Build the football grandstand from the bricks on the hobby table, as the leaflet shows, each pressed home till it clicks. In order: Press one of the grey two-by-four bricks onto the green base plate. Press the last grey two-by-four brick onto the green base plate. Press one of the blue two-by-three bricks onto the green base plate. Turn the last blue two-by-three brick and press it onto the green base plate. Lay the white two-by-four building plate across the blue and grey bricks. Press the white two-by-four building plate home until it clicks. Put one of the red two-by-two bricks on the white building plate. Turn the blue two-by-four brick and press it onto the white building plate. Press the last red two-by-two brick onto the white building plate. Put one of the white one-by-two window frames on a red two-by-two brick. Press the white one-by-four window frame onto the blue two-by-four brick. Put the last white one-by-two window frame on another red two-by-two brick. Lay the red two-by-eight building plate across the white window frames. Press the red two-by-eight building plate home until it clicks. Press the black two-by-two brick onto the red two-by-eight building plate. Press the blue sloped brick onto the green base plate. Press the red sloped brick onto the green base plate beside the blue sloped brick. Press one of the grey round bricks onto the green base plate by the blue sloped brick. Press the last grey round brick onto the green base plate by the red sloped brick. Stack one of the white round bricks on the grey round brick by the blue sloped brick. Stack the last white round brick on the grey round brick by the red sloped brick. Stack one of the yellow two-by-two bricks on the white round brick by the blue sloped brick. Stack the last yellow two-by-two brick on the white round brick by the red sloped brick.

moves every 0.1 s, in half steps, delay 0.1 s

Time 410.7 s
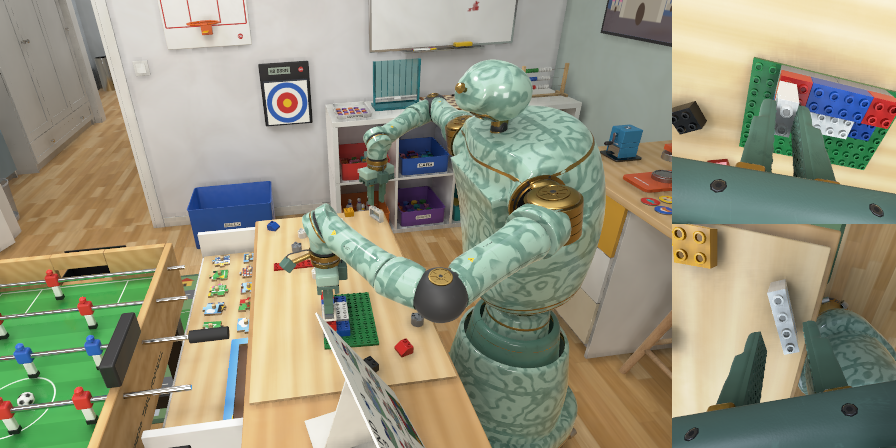C529 R528678601499600501586501551031e582611648 L490673458500600500494500600014e540623405

L500510500
L500508498
L500512498
L500518498
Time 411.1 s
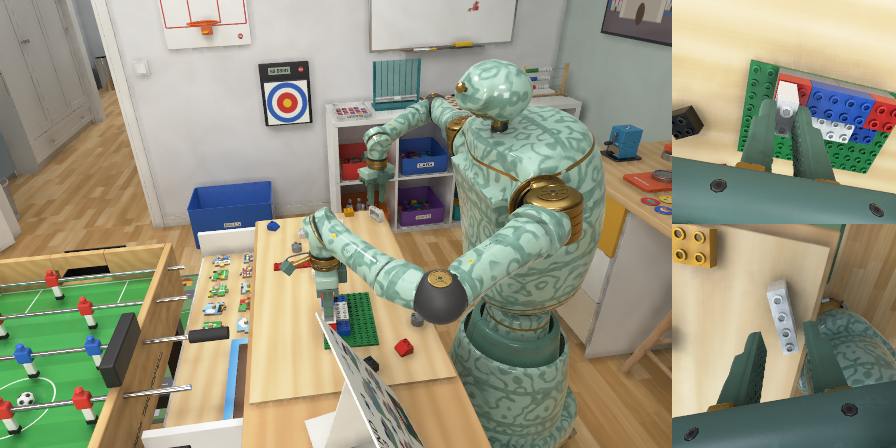C529 R528678601499600501586501551031e582611648 L490675459500600500495500600014e540624406

L500522498
hold
hold
L500508496
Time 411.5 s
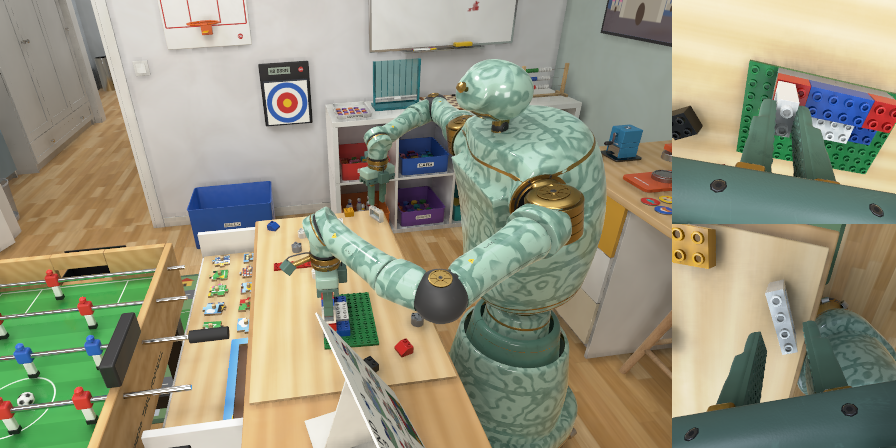C529 R528678601499600501586501551031e582611648 L490675459499600500495500600015e540624406

L500498496
L502494498500500500500
L502492500502500502500
hold
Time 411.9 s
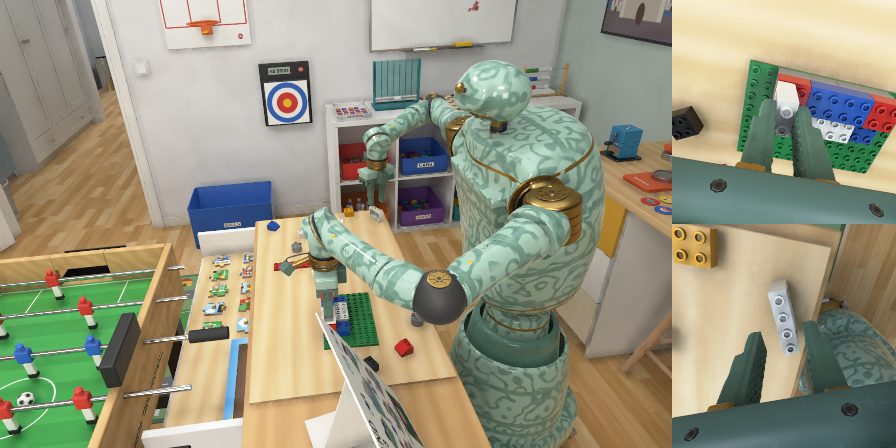C529 R528678601499600501586501551031e582611648 L490674459500600500495500600015e540623405

L500502500
L500504500
L502506500
L502508500
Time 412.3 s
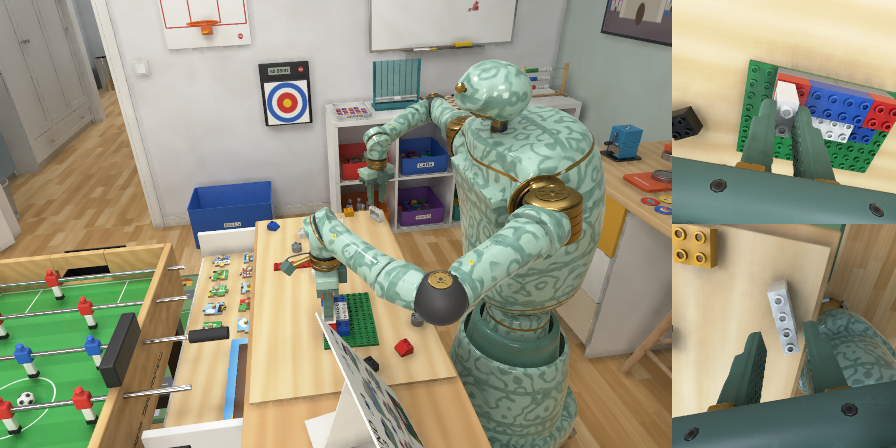C529 R528678601499600501586501551031e582611648 L490675459499600501495499600015e540624405

L502510500
L502514500
L502514500
hold
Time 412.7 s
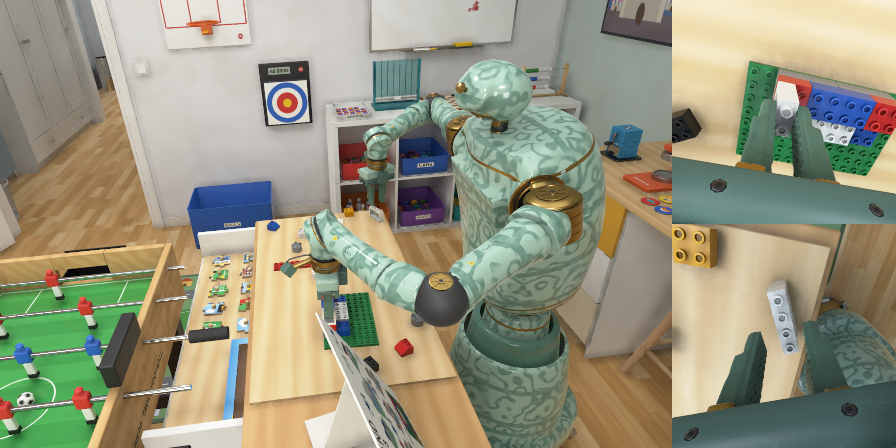C529 R528678601499600501586501551031e582611648 L490676459499600501495499600015e540625405

hold
L502516500
L502518500
L502522500
L502524500
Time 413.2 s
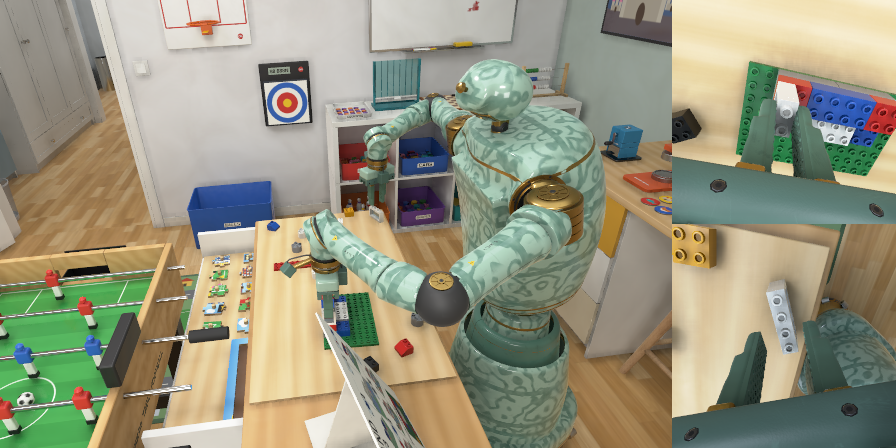C529 R528678601499600501586501551031e582611648 L490676458499600501495499600015e540625405

hold
hold
L502512502
L502504502500500498510
L502502502500500498508
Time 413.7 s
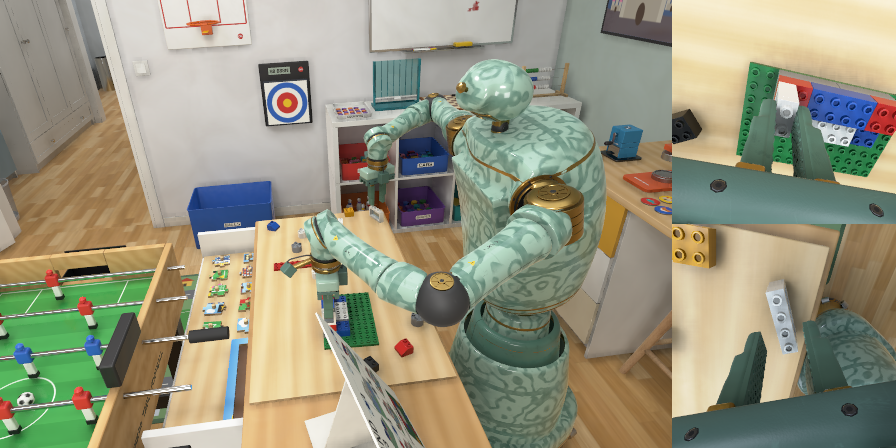C529 R528679601499600501586501551031e582611648 L490676458498600500495499600014e540625405

hold
hold
R500500500 L502494500
R500512500 L502480500
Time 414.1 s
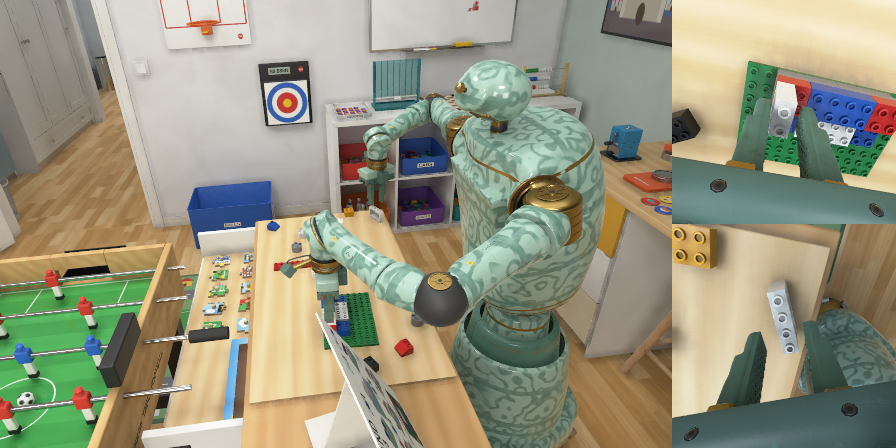C529 R528678601499600501586501551031e582611648 L490676459499600501495499600022e540624405

R502524500 L502466496
R502532500 L514458482
R500532500 L530458465
R500522500 L547474439
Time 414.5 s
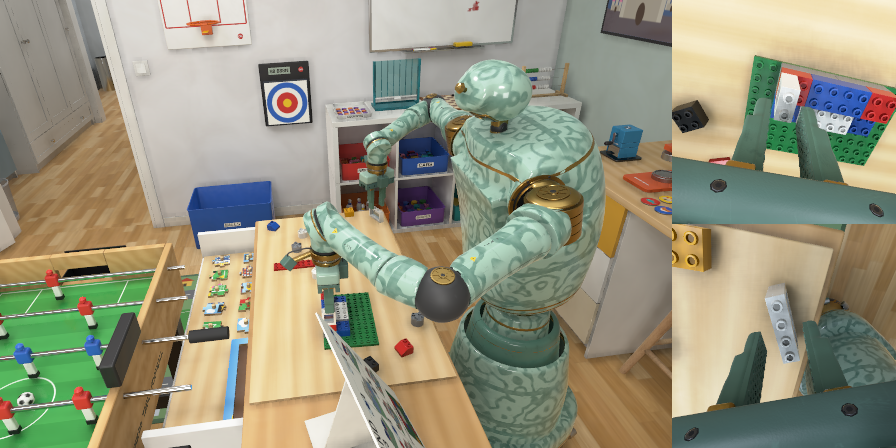C529 R528683601499600501586501551031e581612648 L491670457499600500495500600022e541620403

R500510500500500500468 L564492419500500498537e569500429
L575500408e585506425
L578502402
L573508408
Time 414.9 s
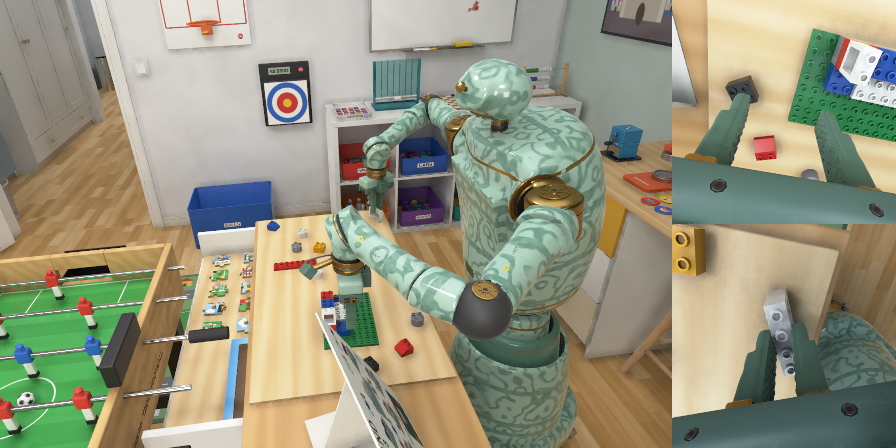C529 R528686601499600501586500551014e580612648 L504666441499600501495499600060e555619389

L566514419
L547520439
L529524461
R500502500 L514516483
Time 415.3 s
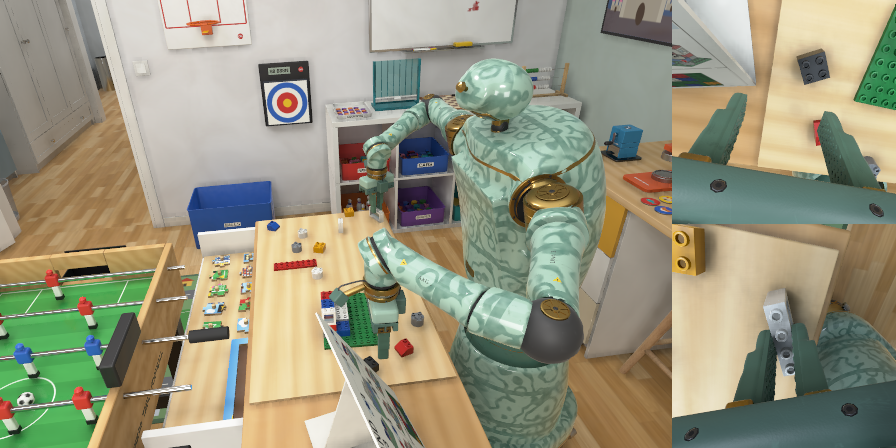C529 R528686601499600501586500551014e580612648 L518670423499600501495499600059e577619377

L505504494498500500500
L502500500
hold
hold
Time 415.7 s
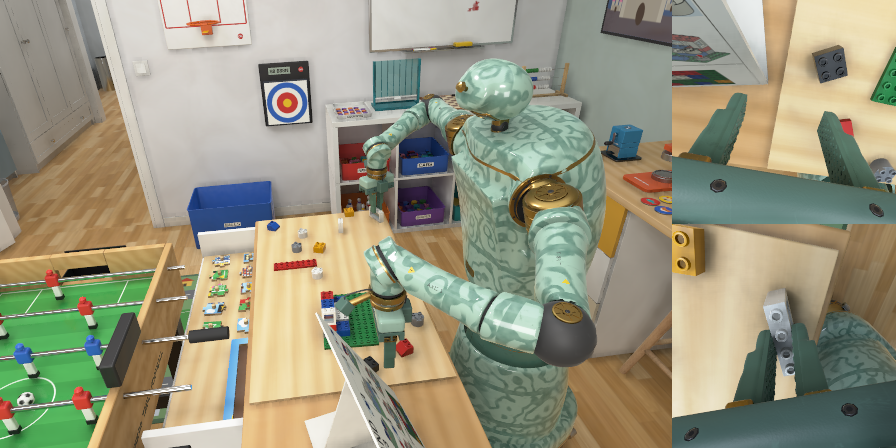C529 R528686601499600501586500551014e580612648 L519671421500600500495500600059e577619377

hold
R499484492
R494462479500502500500
R485436454500506500500
R478422431500508500500
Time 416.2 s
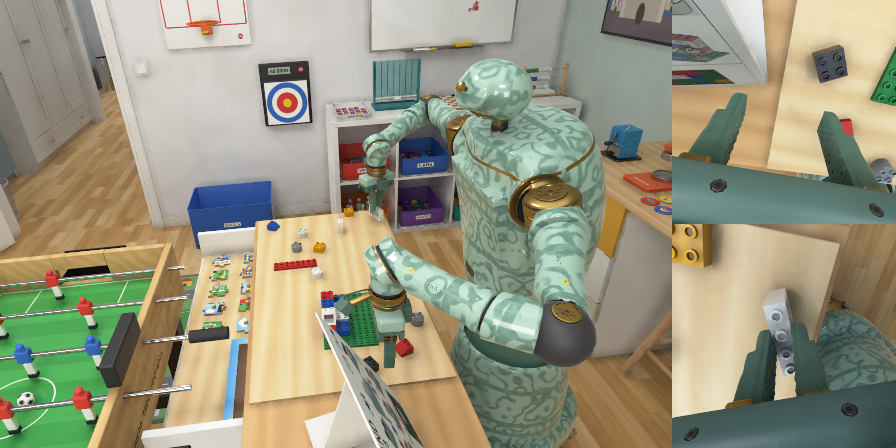C529 R527682599499600501587500550014e579612648 L519671421500600500495500600059e577619377

R472438410500508500500
R468464398498510498500
R464484391498512500500e375510445
R464496391498512500500
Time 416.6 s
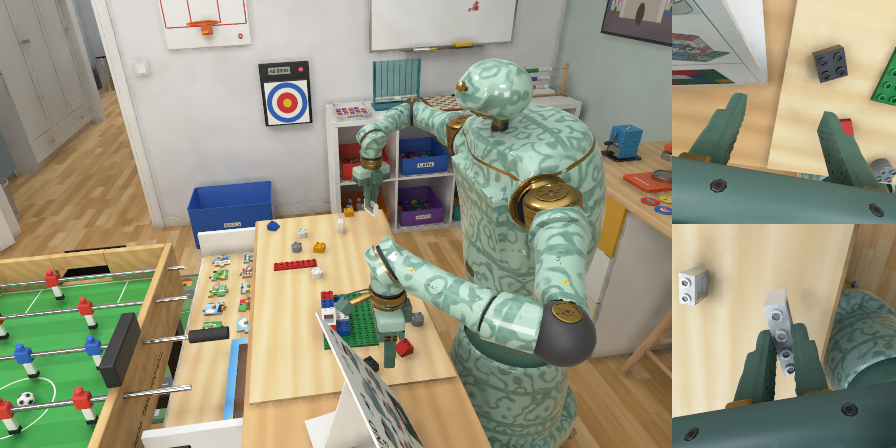C529 R521669581499600501590500544014e558614642 L519671421500600500495500600059e577619377

R464498391500512500500
R466500391500512502500
R466500391498510502500
R464500391498510500500
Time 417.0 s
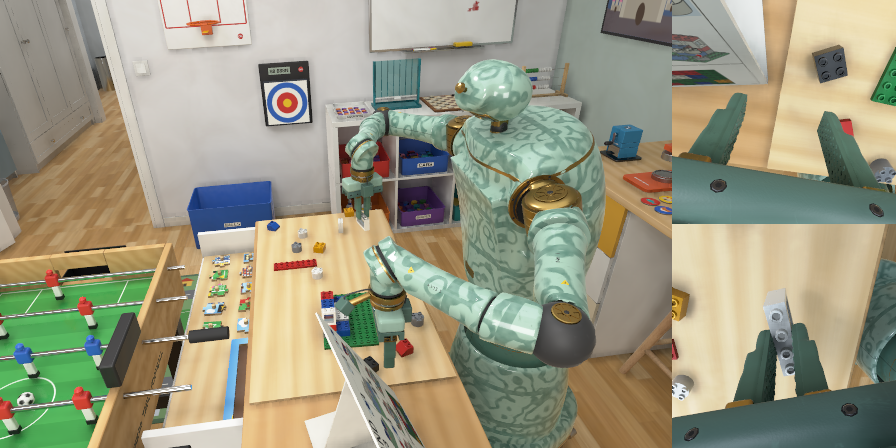C529 R512669554499600502594500535014e529616620 L519671421500600500495500600059e577619377

R464500391498512500500
R464500391498512502500
R464500391498512502500
R464500391498512502500
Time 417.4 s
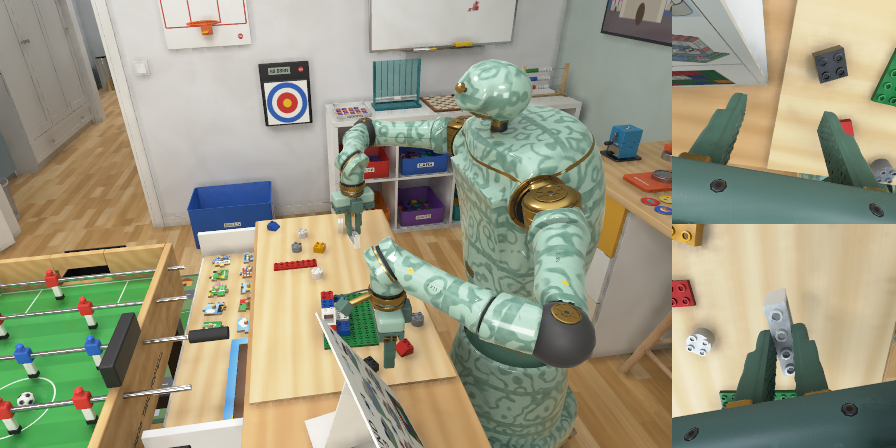C529 R504669529500600501597500526014e516618597 L519671421500600500495500600059e577619377

R464500391498510502500
R464500391498510502500
R464500391498512502500
R462500393498512502500e499502387
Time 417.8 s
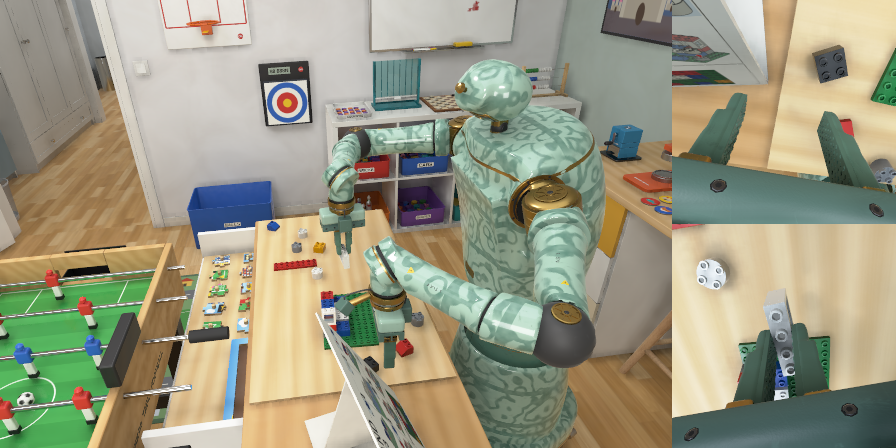C529 R497669505500600501598500518014e511617572 L519671421500600500495500600059e577619377

R462500393498510502500e507502384
R464500393500510502500e518496381
R469500406500510502500e525494388
R473502422498508502500
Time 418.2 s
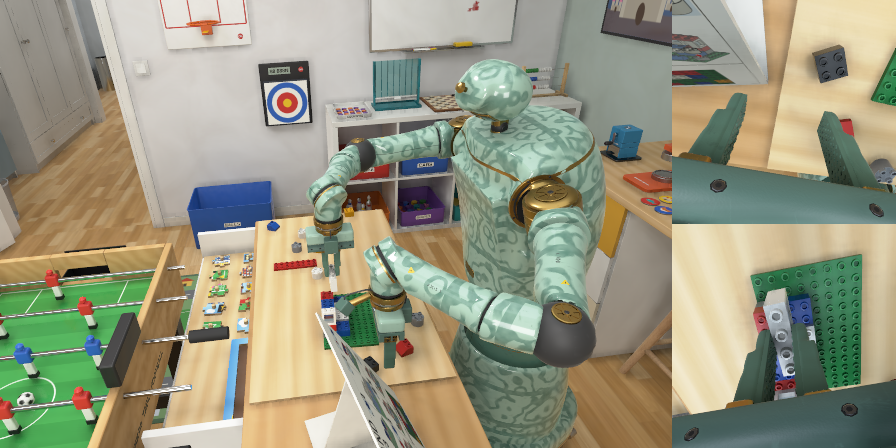C529 R489669482500600502600500509014e515616546 L519671421500600500495500600059e577619377

R481504452498506504500
R489508477
R493514493
R496518500
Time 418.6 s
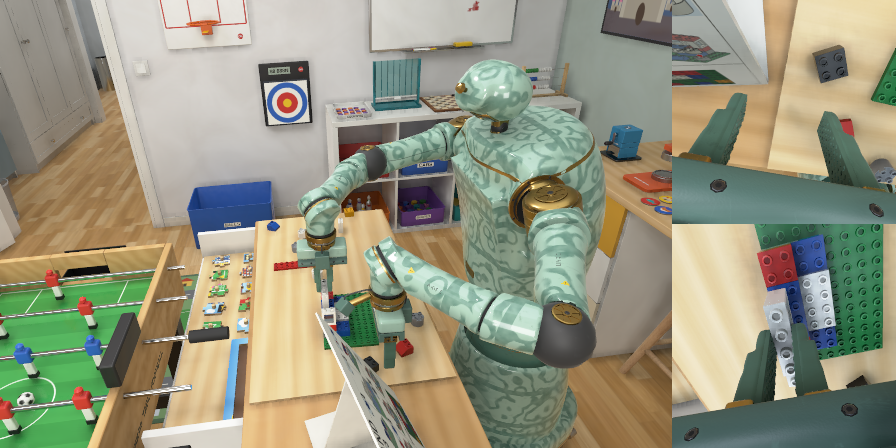C529 R486670472499600501600501506014e519616536 L519671421500600500495500600059e577619377

R500512502
R500504500
R500500500
hold
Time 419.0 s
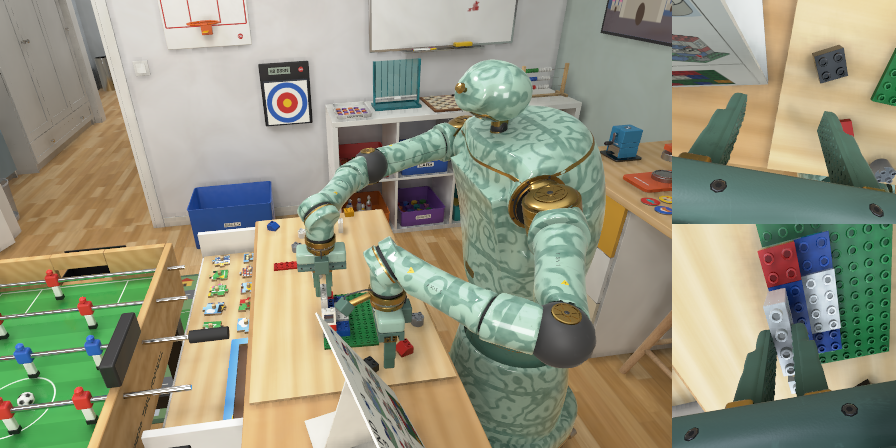C529 R485673472499600501600501506014e519617536 L519671421500600500495500600059e577619377

hold
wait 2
R500502502
R500506502500498500500
R502508502
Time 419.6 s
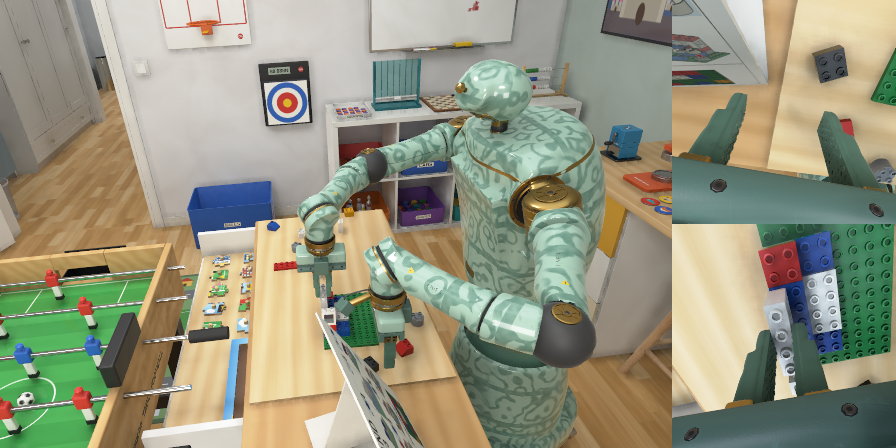C529 R485673472499600501600501506014e519618536 L519671421500600500495500600059e577619377

R502508500
R500510500
R500514500
R500520500
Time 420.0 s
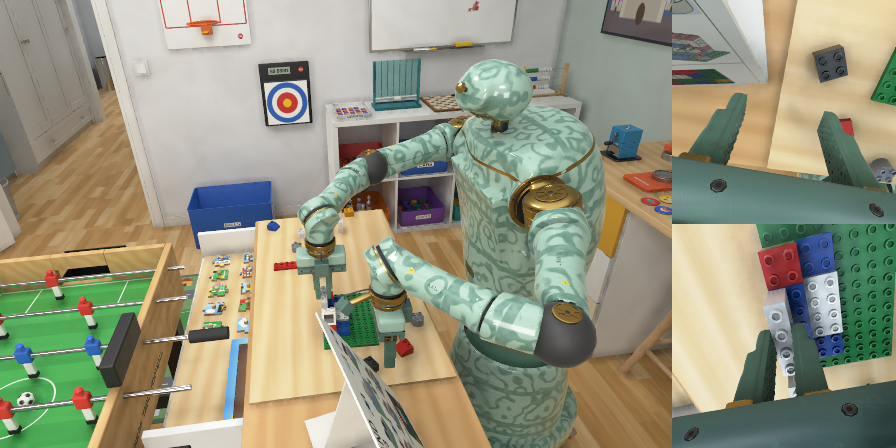C529 R485675472499600501600501507014e519619536 L519671421500600500495500600059e577619377

R500522500
hold
hold
R500510502
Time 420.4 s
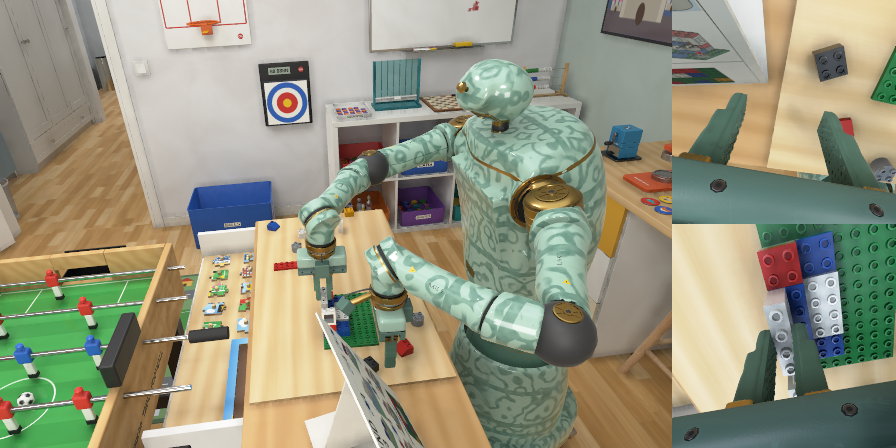C529 R486675472498600501600502507014e519619536 L520671421499600500495500600059e577619377

R500502502500500498510
R500500502500500498508
R502500500500500500500
hold
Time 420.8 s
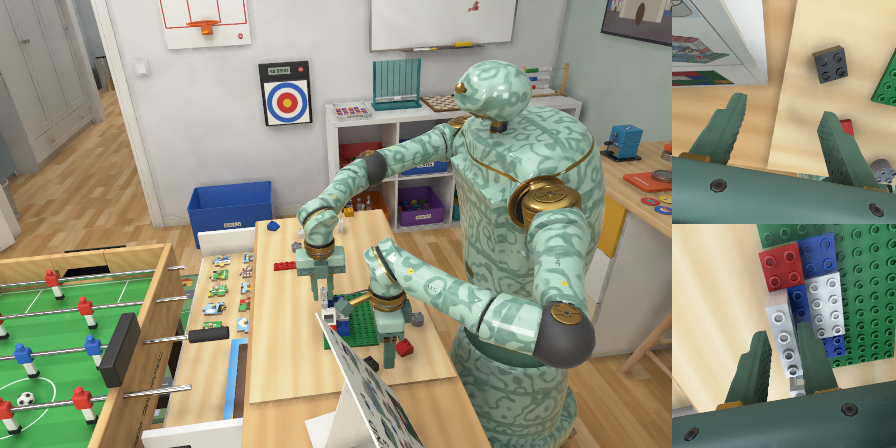C529 R485675472499600501600501507022e519619536 L519671421500600500495500600059e577619377

R502496500
R500482502
R500468504
R502468514
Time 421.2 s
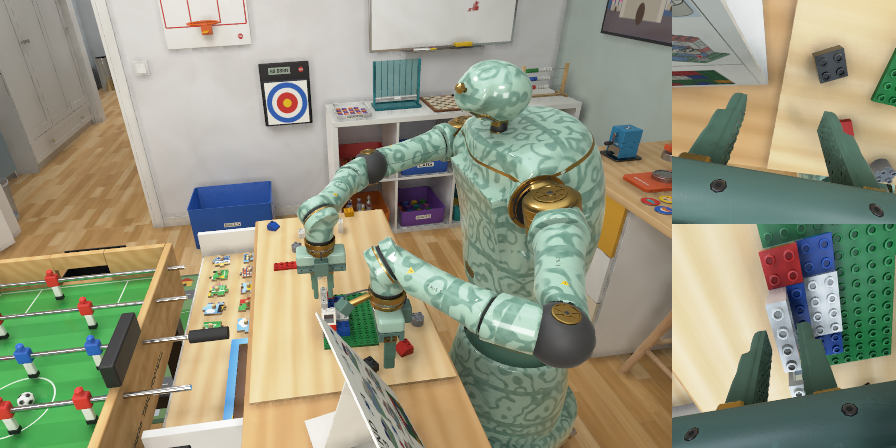C529 R485672472499600501600501507022e519617537 L519671421500600500495500600059e577619377

R504478533500500500509
R507488563
R510494592500502500500
R511498612e476514622
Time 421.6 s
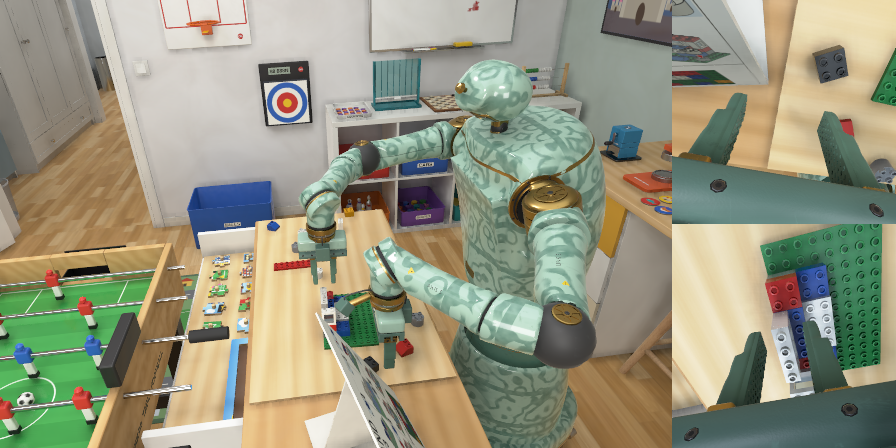C529 R487669485498600500600501506031e513616553 L519671421500600500495500600059e577619377

R512500620
R514500622
R514500624502502500500
R514500624
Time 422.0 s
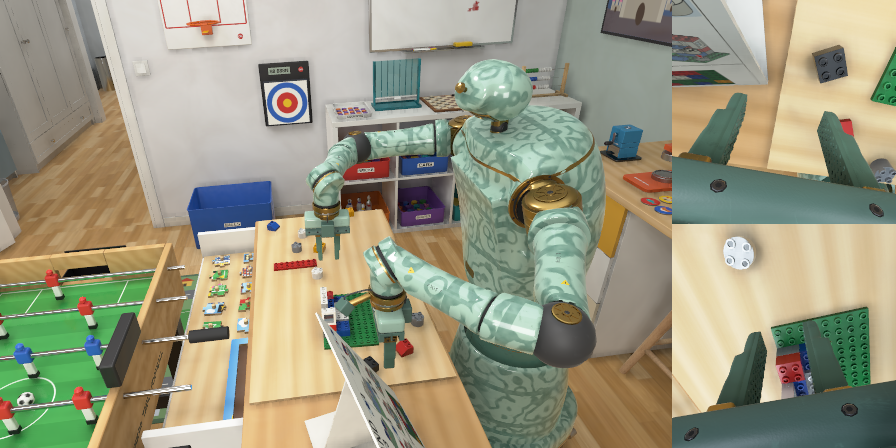C529 R489669508498600500600502506031e511618574 L519671421500600500495500600059e577619377

R514500624500502498500
R514500624e537504611
R514500624502502498500e546502606
R514500624
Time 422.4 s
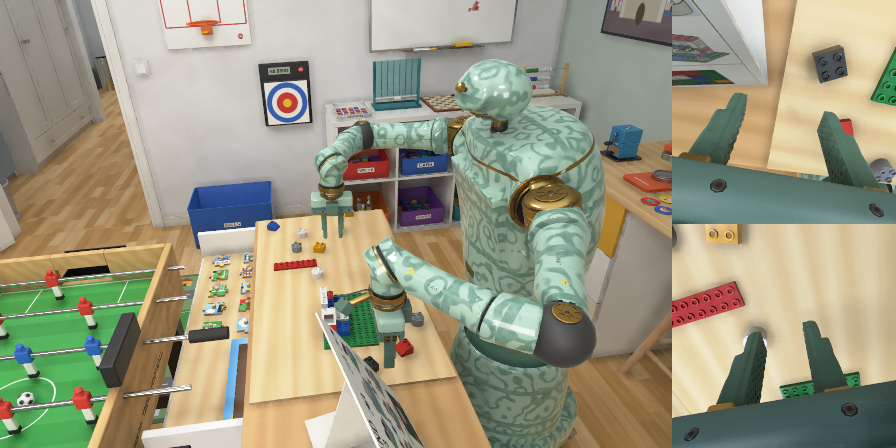C529 R492669539498600500600502504031e520618606 L519671421500600500495500600059e577619377

R514500624
R514504624
R514510622502502498500
R511526614
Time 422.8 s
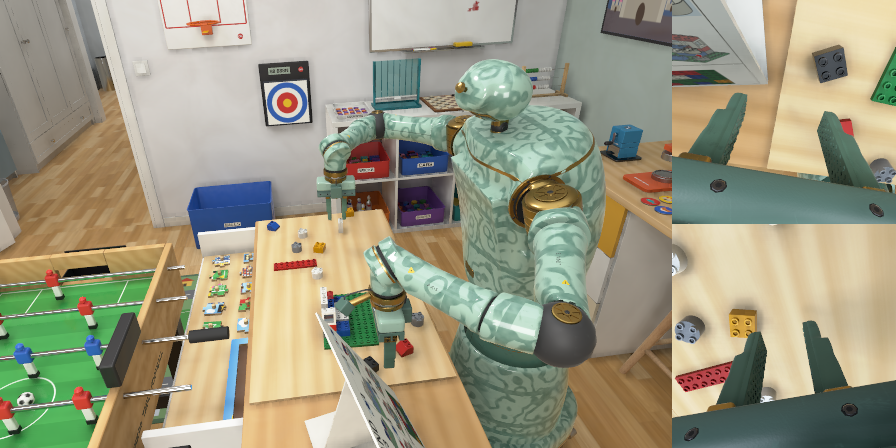C529 R495670566499600500600501503031e535616626 L519671421500600500495500600059e577619377

R511540600500502500500
R508538573
R505528545
R504514521
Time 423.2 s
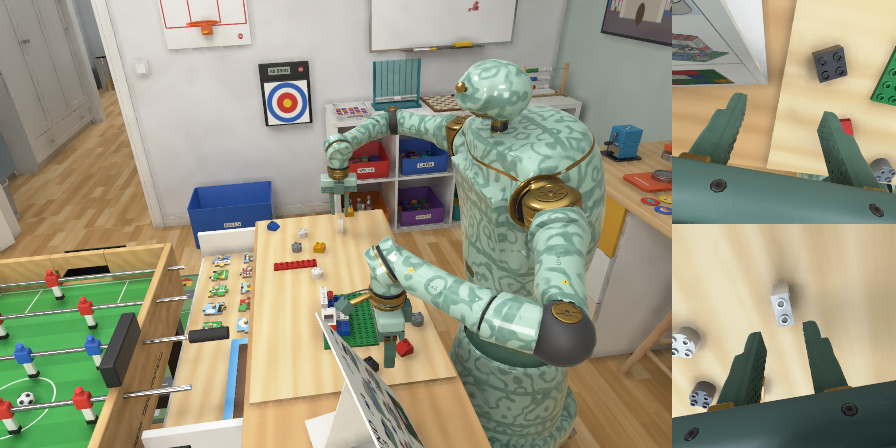C529 R497678583499600500600501502031e546618635 L519671421500600500495500600059e577619377

R501504506
hold
hold
R500512500
R500526500
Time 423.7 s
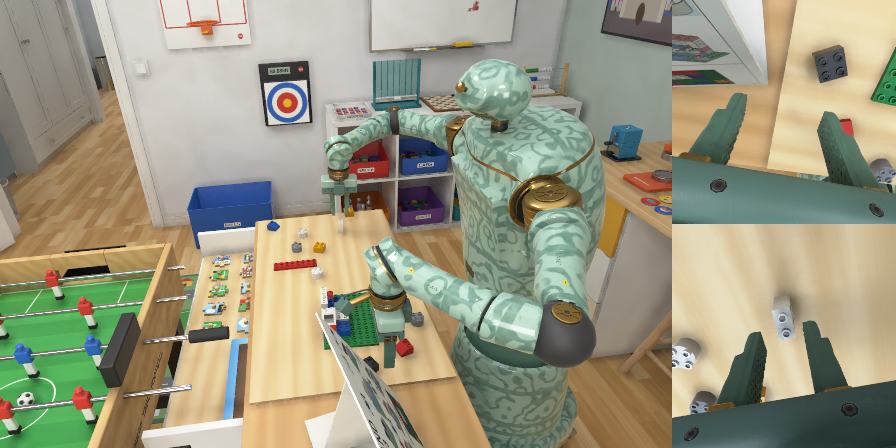C529 R497678584499600500600501502031e547618636 L519671421500600500495500600059e577619377

R500532500
R500532500
R502522500
R502510500
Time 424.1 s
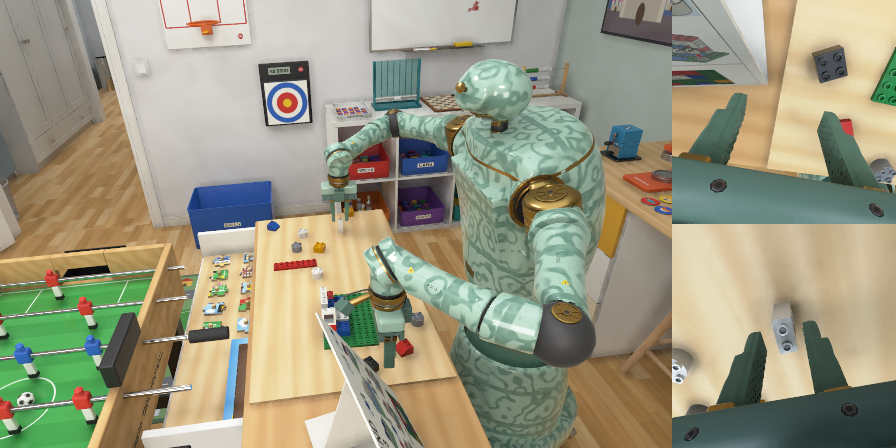C529 R497686584500600501600500502031e546621635 L519671421500600500495500600059e577619377

R500502500
hold
hold
R500500500500500500468
hold
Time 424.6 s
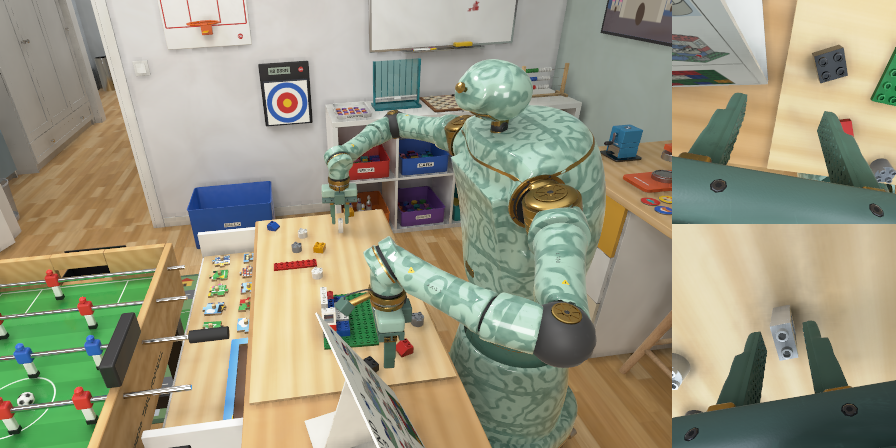C529 R497686584499600500600501502031e546621635 L519671421500600500495500600059e577619377

hold
R502498500
hold
hold
R499482492500496500500
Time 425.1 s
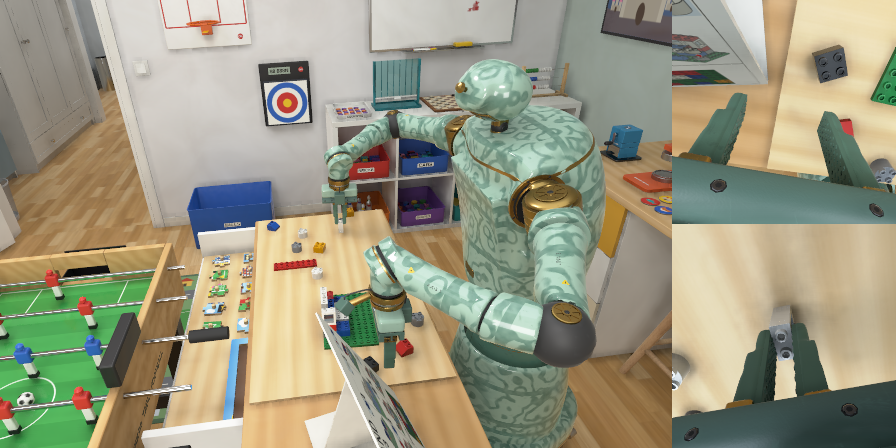C529 R497686584499600501600501502014e546621635 L519671421500600500495500600059e577619377

R499460478500490500500
R497436453500478500500
R494422427500464500500
R491438406502454500500
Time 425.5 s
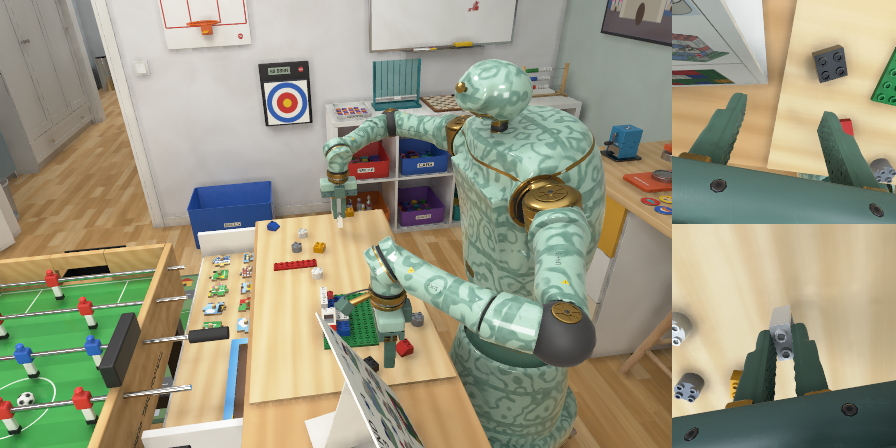C529 R496674574499600500598501519014e540617631 L519671421500600500495500600059e577619377

R490464392502450498500
R489484388500448498500
R489494386498446500500
R491498386498446500500
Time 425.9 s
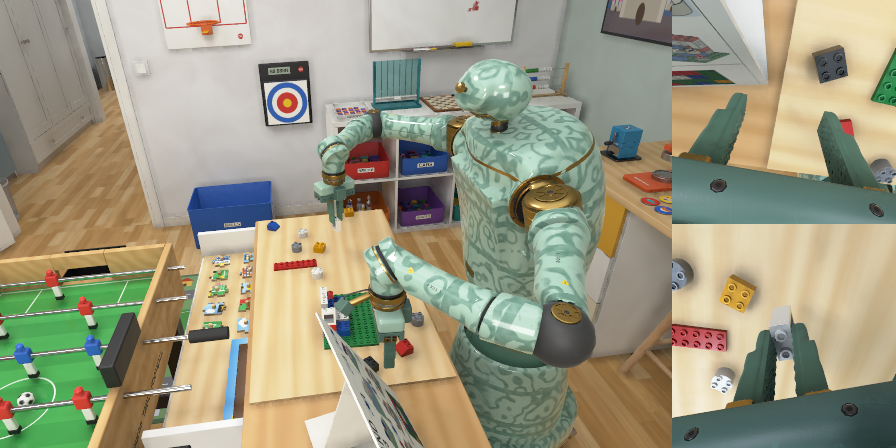C529 R493669549500600501583499556014e524614614 L519671421500600500495500600059e577619377

R489498386500446502500
R489500388500446502500
R489500388498446500500
R489500386498446500500
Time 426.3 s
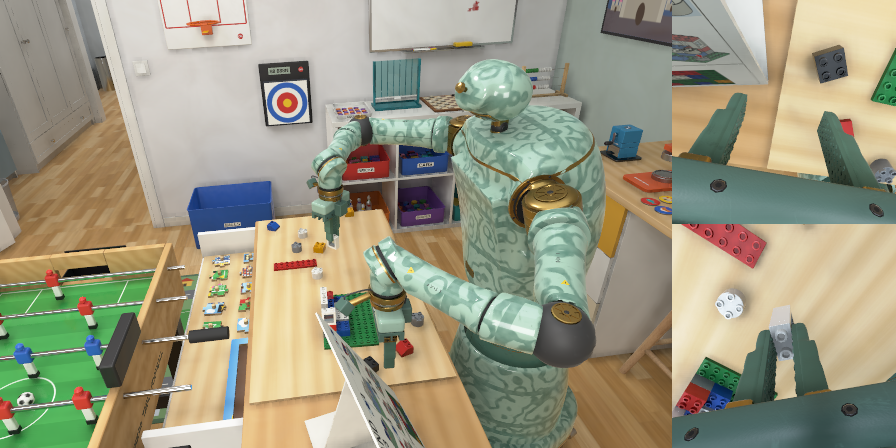C529 R490669524500600501553499585014e514612592 L519671421500600500495500600059e577619377

R489500386498446502500
R489500386498446502500e487498390
R489500390500448502500e497500389
R489500402500454502500
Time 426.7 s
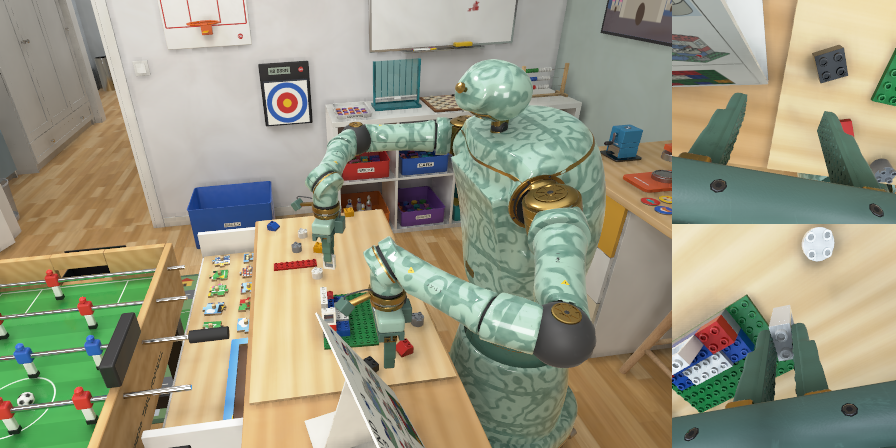C529 R488669499500600502515498599014e511611567 L519671421500600500495500600059e577619377

R491500420498462502500
R494502449498474500500
R495506473498486500500
R497514490
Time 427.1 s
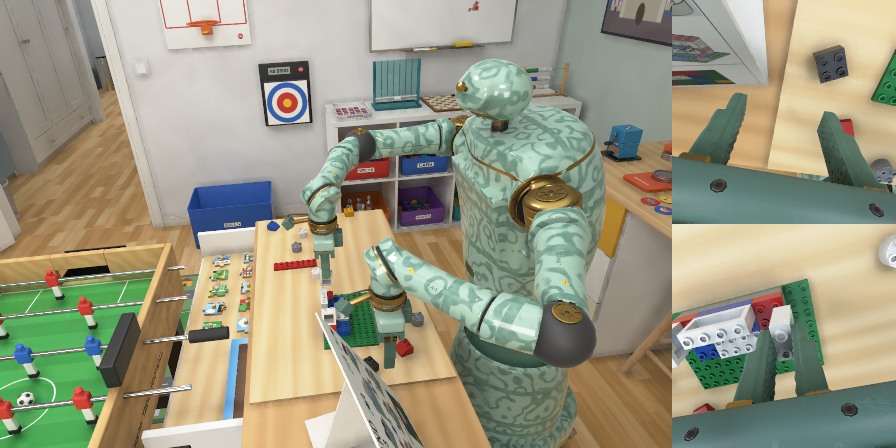C529 R487670487499600501494499600014e513610553 L519671421500600500495500600059e577619377

R500520498
R500512502
hold
hold
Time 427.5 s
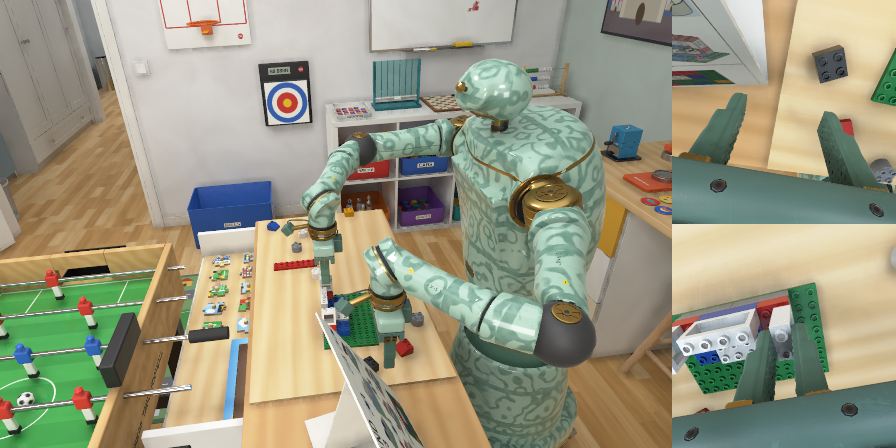C529 R486672486499600501494499600014e513612553 L519671421500600500495500600059e577619377

hold
hold
R502506498498500500500
R502510498
R500510498498500500500
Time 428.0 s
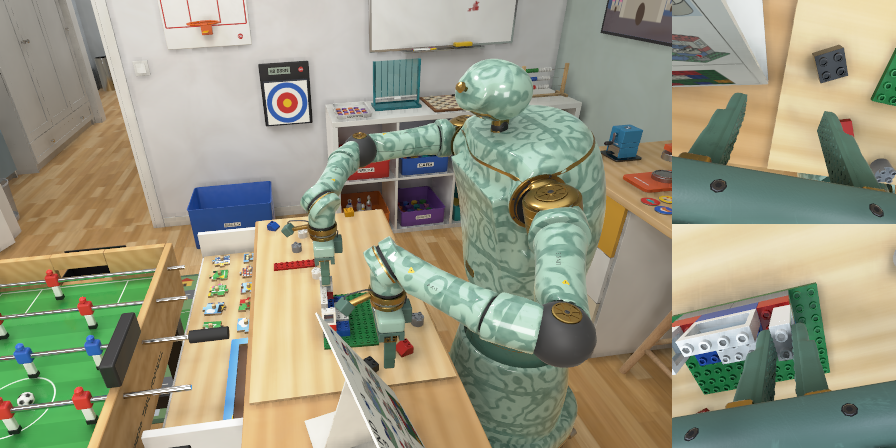C529 R487673486499600500494500600014e513612553 L519671421500600500495500600059e577619377

R500508500
R502508500
R502512500
R500516500
